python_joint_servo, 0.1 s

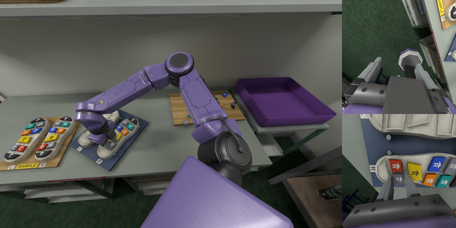R joints 112 38 63 106 78 87 17, 479 -130 900, 0 0 -100, 35 -94 0, 31. L joints 152 52 44 92 -15 -120 69, 484 332 1131, 0 0 -100, 0 -100 0, 94. Torso joints 703. Base. Head -54 48. Camera 96 -64 1417, 39 -54 -75, -81 -59 0
right.servo_j([1.955, 0.655, 1.102, 1.848, 1.363, 1.520, 0.288])
right.gripper.move(0.031)
left.servo_j([2.651, 0.909, 0.775, 1.605, -0.268, -2.103, 1.198])
left.gripper.move(0.094)
torso.move(0.703)
base.move(0.000, 0.000, 0.000)
head.move(-0.944, 0.842)

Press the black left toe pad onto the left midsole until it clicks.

right.servo_j([1.994, 0.674, 1.109, 1.862, 1.378, 1.556, 0.273])
left.servo_j([2.651, 0.911, 0.775, 1.608, -0.269, -2.102, 1.199])
